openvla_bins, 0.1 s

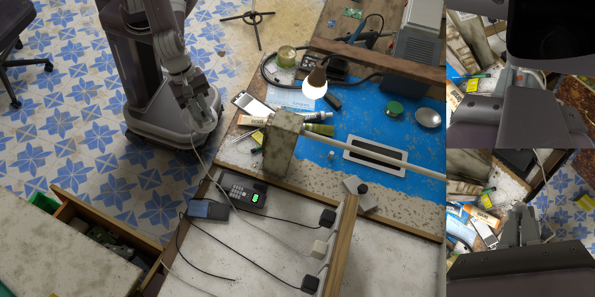R -60 -103 1070, 33 69 64, -88 47 -6, 10. L -51 -82 1101, 47 85 -23, -88 47 -5, 28. Camera 1771, 1 -53 -85

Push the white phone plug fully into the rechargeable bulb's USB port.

127 127 128 128 128 128 0 128 128 128 128 128 128 50
